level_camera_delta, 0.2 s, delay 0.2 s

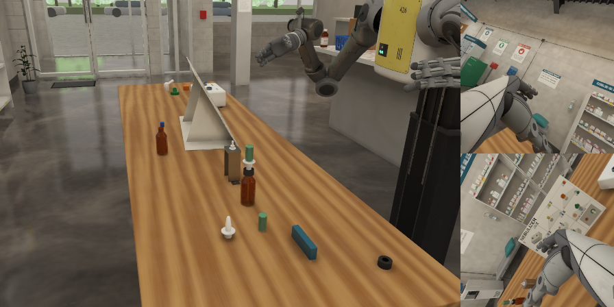R 158 172 1388, -28 16 -95, -84 43 33, 104, tips 9 -10 133, 25 112 135, 7 113 135, -11 113 131. L 368 143 759, -95 23 23, 31 40 86, 104, tips 9 10 133, 25 -112 135, 7 -113 135, -11 -113 131. Base. Camera 500, 1 38 93, 100 -1 0

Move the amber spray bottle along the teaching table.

R490504497500500499500 L489504496500500499500 B538506500
